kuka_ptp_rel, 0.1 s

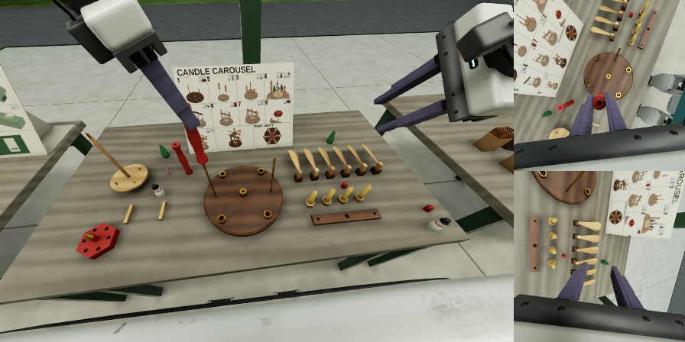R joints 115 79 -83 130 -90 87 -38, 436 -307 293, 55 6 -83, 83 -2 55, 50. L joints 103 35 -67 103 -76 101 14, 430 93 315, 13 -22 -97, -86 -50 0, 23. Torso joints 298. Base. Head -6 52. Camera 145 -7 500, 62 -6 -78, -10 -100 0

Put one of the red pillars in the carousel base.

L: PTP_REL {A1 -0.13, A2 0.07, A3 -0.03, A4 0.17, A5 -0.08, A6 -0.09, A7 0.04}
L: GRIP(0.4)
